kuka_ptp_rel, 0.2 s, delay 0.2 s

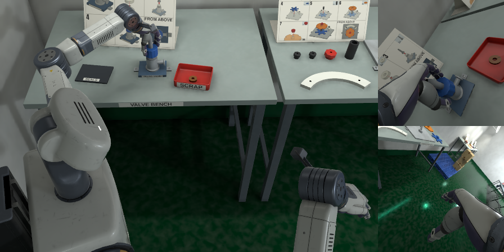R joints 86 42 -56 98 -118 98 -135, 607 -213 237, 0 0 -100, 100 0 0, 96, tips 15 -12 123, 21 106 124, 4 106 125, -13 107 122, -28 104 102. L joints 105 96 -96 76 75 -64 19, 438 743 117, 0 0 -100, -79 -61 1, 63, tips 15 -8 124, 24 -86 125, 7 -86 125, -10 -41 64, -22 -40 58. Torso joints 619. Base. Camera 117 -511 1046, 25 63 -74, 93 -36 0

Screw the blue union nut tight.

L: PTP_REL {A1 -2.29, A2 -6.03, A3 0.89, A4 -3.66, A5 -5.88, A6 -13.00, A7 23.02}
L: GRIP(63.0)
L: SET_ring({ring_x 0.0, ring_y 0.9, ring_z 1.0})
